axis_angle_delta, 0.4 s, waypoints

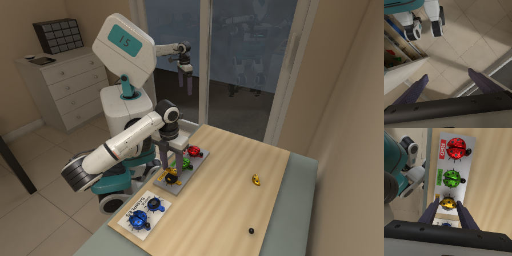R 119 -408 73, 0 0 -100, 56 -83 0, 55. L 440 201 89, 0 0 -100, 0 100 0, 128. Base. Camera -49 -956 672, 34 74 -58, 91 -42 -1

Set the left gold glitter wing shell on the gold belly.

right position: 0.1 0.0 -0.6; gripper: 4.5
base: 0.0 0.0 0.0
